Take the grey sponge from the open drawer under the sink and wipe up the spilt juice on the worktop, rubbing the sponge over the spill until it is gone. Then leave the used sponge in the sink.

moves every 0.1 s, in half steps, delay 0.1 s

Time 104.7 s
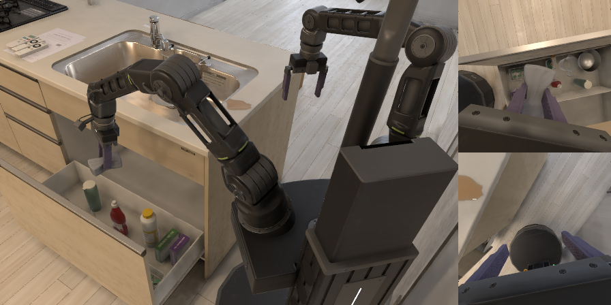C542 R572672514500600500598500520110e627594450 L408711473487599493448499586032e477609430

L554406516499520498500
L569418524499524498500
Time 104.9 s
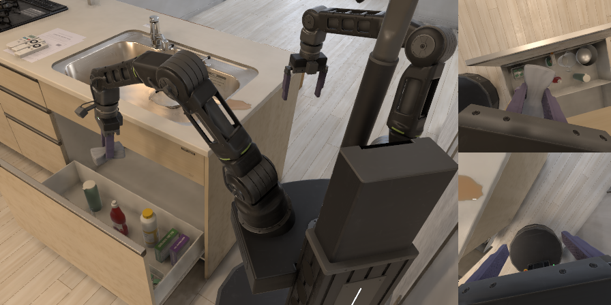C542 R572672514500600500598500520110e627594450 L414701475487599494455499589032e482604425

L580434535499528498500
L589452543499532498500
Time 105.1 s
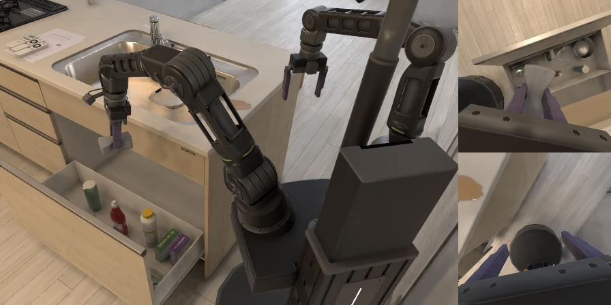C542 R573672514500600500598500520110e627594450 L422694479487599495465499594032e485601422

L594472550500532500500
L597484550500528500500
